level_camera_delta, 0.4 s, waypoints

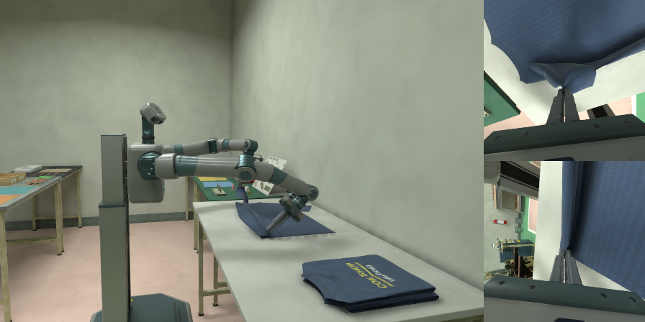R 137 480 1493, -73 65 -20, 63 76 17, 4. L -11 367 1975, -25 97 0, 0 0 -100, 4. Base. Camera 520, 0 11 99, 100 -1 0

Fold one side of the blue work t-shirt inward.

R500500500500500500496 L510521507500502507501 B500500500
